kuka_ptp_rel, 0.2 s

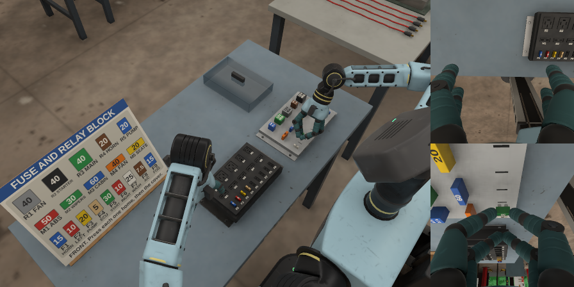R joints 53 96 -62 126 -67 67 25, 350 -278 70, 0 46 -89, -100 1 0, 14, tips 19 -14 131, 19 16 131, -19 7 129, -19 -6 129. L joints 121 57 -92 117 -64 103 -27, 379 201 254, 0 0 -100, 0 -100 0, 112, tips 19 66 131, 19 -66 131, -19 -66 131, -19 66 131. Torso joints 695. Base. Camera 96 441 1026, 39 -42 -82, -75 -66 -2

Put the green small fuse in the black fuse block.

R: PTP_REL {A1 1.33, A2 -6.75, A3 2.52, A4 2.62, A5 -3.72, A6 2.29, A7 10.48}
R: GRIP(0.0)
L: PTP_REL {A1 -0.02, A2 -0.02, A3 -0.01, A4 -0.05, A5 -0.02, A6 0.00, A7 -0.03}
